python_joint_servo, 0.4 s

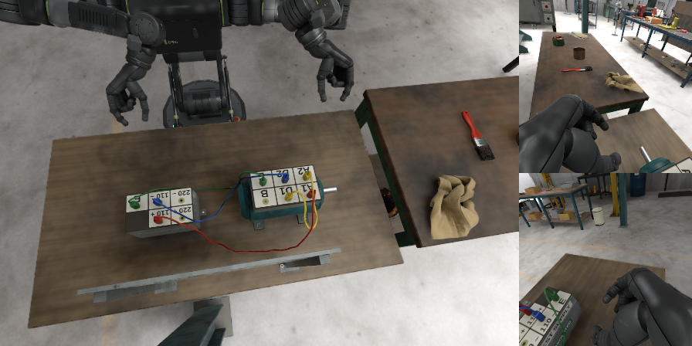R joints 150 23 -106 109 -96 106 -4, 540 -122 1033, 68 11 -73, 8 -99 -7, 22, tips 15 21 124, 15 73 125, 6 44 74, -10 40 66, -21 39 59. L joints 133 60 -80 103 55 -110 125, 573 404 1097, 68 -5 -73, -6 -100 1, 22, tips 15 -21 125, 15 -73 126, 7 -44 74, -10 -40 66, -21 -39 60. Torso joints 126. Base. Camera 961 112 1647, -34 11 -93, 15 99 6
right.servo_j([2.619, 0.396, -1.844, 1.905, -1.669, 1.851, -0.074])
right.gripper.move(0.022)
right.move_thumb(0.015, 0.021, 0.124)
right.move_index(0.015, 0.073, 0.125)
right.move_middle(0.006, 0.044, 0.074)
right.move_ring(-0.010, 0.040, 0.066)
right.move_little(-0.021, 0.039, 0.059)
left.servo_j([2.321, 1.043, -1.391, 1.789, 0.954, -1.927, 2.186])
left.gripper.move(0.022)
left.move_thumb(0.015, -0.021, 0.125)
left.move_index(0.015, -0.073, 0.126)
left.move_middle(0.007, -0.044, 0.074)
left.move_ring(-0.010, -0.040, 0.066)
left.move_little(-0.021, -0.039, 0.060)
torso.move(0.126)
base.move(0.000, 0.000, 0.000)

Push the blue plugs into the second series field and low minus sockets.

right.servo_j([2.655, 0.418, -1.806, 1.965, -1.607, 1.893, -0.043])
right.move_thumb(0.015, 0.020, 0.124)
left.servo_j([2.341, 1.107, -1.369, 1.800, 0.961, -1.929, 2.119])
left.move_index(0.015, -0.072, 0.126)
left.move_middle(0.007, -0.044, 0.075)
